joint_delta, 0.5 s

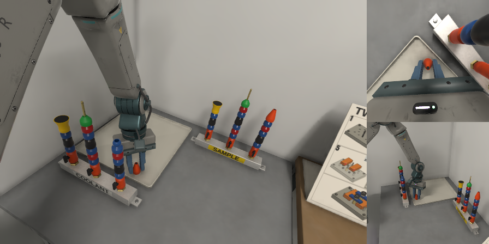R joints -13 45 -7 113 -1 30 -34, 493 32 843, -12 -11 -99, -66 75 0, 25. Torso joints 580. Base. Camera 133 -151 1335, 79 14 -60, 27 -95 14

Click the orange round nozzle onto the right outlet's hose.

R496419496509492572501475 B500500500
